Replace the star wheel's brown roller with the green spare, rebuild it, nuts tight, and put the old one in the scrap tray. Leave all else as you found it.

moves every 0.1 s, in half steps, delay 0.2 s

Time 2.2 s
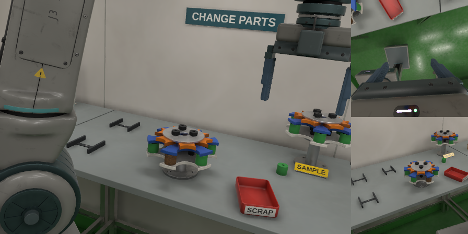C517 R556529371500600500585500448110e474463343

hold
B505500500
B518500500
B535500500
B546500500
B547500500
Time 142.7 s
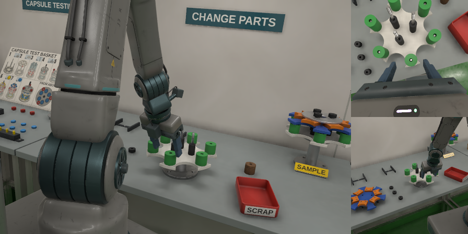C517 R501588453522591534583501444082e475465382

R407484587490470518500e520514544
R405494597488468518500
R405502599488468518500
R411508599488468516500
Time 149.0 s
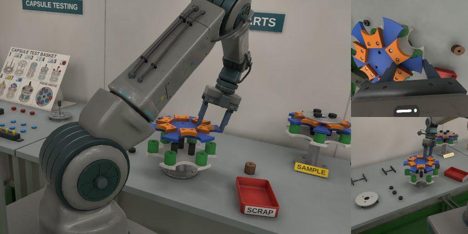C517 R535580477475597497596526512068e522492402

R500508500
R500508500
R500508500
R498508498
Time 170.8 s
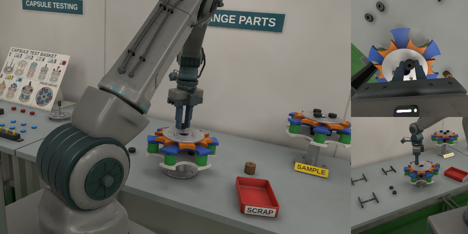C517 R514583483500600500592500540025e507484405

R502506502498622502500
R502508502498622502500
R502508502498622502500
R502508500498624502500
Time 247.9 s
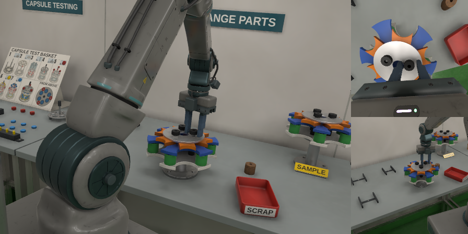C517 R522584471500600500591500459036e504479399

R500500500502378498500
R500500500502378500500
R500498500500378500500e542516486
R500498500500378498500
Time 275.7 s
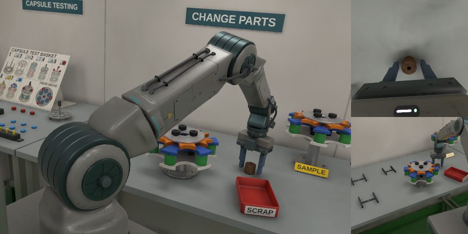C517 R575616481500600500576500435056e532517416

R500500500
R500500500500500500460
R500500500500500500460
R500500500500500500460
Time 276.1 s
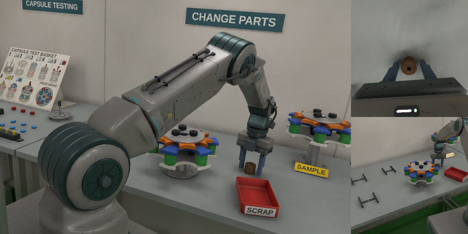C517 R575616481500600500576499435054e532517416

R500500500500500500490
R500500500500500500490
R500500500500500500490
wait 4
R500482500
R500462496
R496446476500504500500
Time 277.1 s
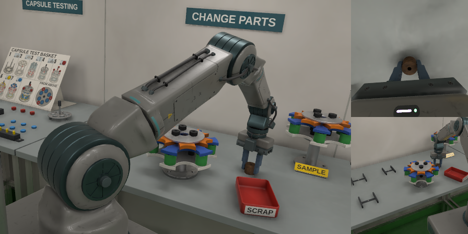C517 R575616481500600500576500435034e532516416

R492444448500508500500
R491450416500510500500
R489462392500512502500
R485476382500514502500
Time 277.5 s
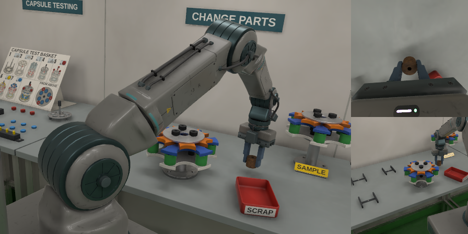C517 R574606474501600500573500432034e529503408

R485488380500514500500
R487500390498512500500
R489510404498510500500
R492516436498508502500
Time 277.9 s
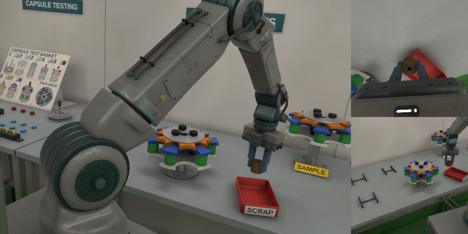C517 R571601449501600501566500425034e525489394

R494518464
R498512486500502500500
hold
hold
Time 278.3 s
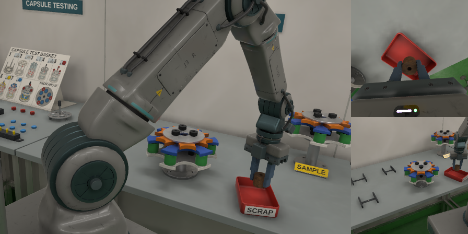C517 R570605436500600500563500422034e525487390

hold
R500512500
R500526500
R500538500
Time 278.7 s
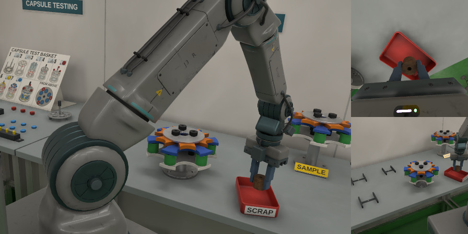C517 R570605436500600500563500422034e525487390

R500542500
R498538500
R498530500
R500516500
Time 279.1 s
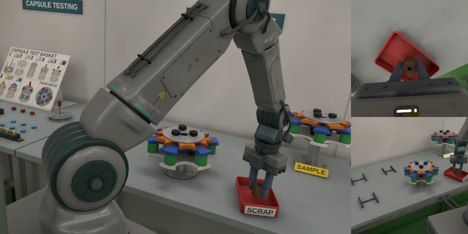C517 R570613436500600500563500422034e528491393

hold
hold
R500500500
hold
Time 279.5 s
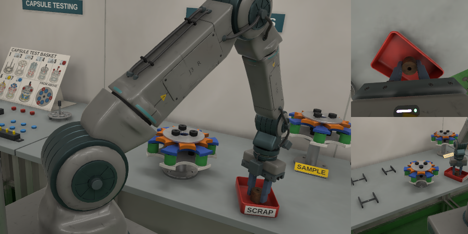C517 R570615436500600500563500422034e529492394

hold
hold
R500500500500500500513
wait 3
R500494500
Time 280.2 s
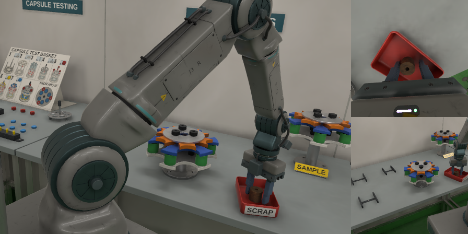C517 R570615436500600500563500422047e529492394

R500480500
R500458498
R498432496
R490414490500500500532
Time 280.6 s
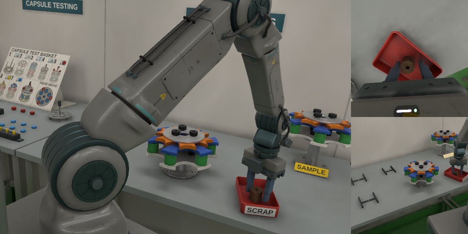C517 R570611436500600500563500422047e527490392

R472406478
R462416470
R466440474
R480468484
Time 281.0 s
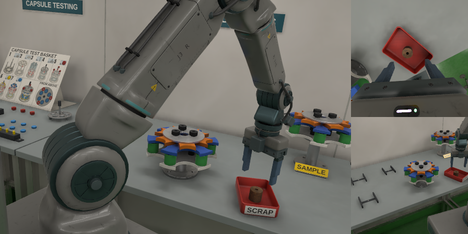C517 R565593432500600501563500422079e516479384

R492488492
hold
hold
R500500502
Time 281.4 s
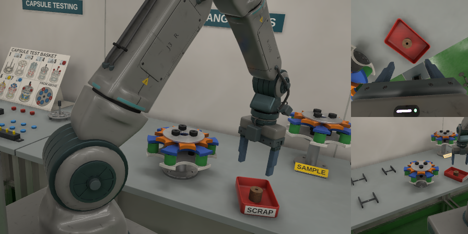C517 R562588430500600500562500422079e513476382

hold
hold
hold
hold
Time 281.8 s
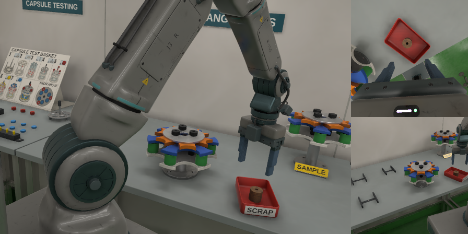C517 R562588430500600500562500422079e513476382

hold
hold
hold
hold
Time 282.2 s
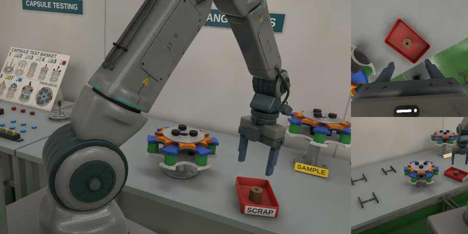C517 R562588430500600500562500422079e513476382

hold
hold
hold
hold
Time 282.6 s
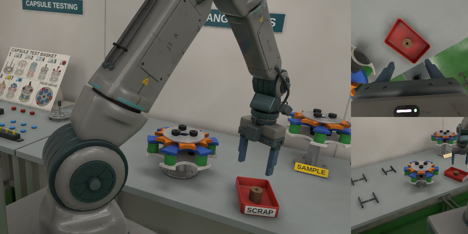C517 R562588430500600500562500422079e513476382

done
